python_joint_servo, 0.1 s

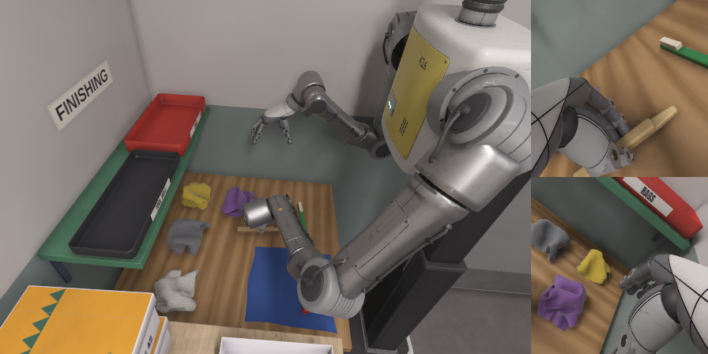R joints -10 10 -15 142 -2 -94 15, 414 -258 269, 0 0 -100, 100 0 0, 104, tips 9 -10 133, 25 112 135, 7 113 135, -11 113 131. L joints 28 19 -73 88 46 -42 -22, 429 -68 18, 0 -2 -100, -5 100 -2, 14, tips 16 -36 134, 25 -66 135, 6 -65 135, -11 -64 131. Torso joints 936. Base. Camera 395 632 885, 3 -75 -66, -100 -8 4
right.servo_j([-0.175, 0.166, -0.255, 2.478, -0.040, -1.645, 0.253])
right.gripper.move(0.104)
right.move_thumb(0.009, -0.010, 0.133)
right.move_index(0.025, 0.112, 0.135)
right.move_middle(0.007, 0.113, 0.135)
right.move_ring(-0.011, 0.113, 0.131)
left.servo_j([0.481, 0.330, -1.268, 1.530, 0.795, -0.727, -0.385])
left.gripper.move(0.014)
left.move_thumb(0.016, -0.036, 0.134)
left.move_index(0.025, -0.066, 0.135)
left.move_middle(0.006, -0.065, 0.135)
left.move_ring(-0.011, -0.064, 0.131)
torso.move(0.936)
base.move(0.000, 0.000, 0.000)

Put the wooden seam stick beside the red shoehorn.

left.servo_j([0.481, 0.334, -1.266, 1.544, 0.789, -0.736, -0.377])
left.gripper.move(0.000)
left.move_thumb(0.016, -0.047, 0.131)
left.move_index(0.024, -0.060, 0.133)
left.move_middle(0.006, -0.063, 0.134)
left.move_ring(-0.011, -0.062, 0.130)
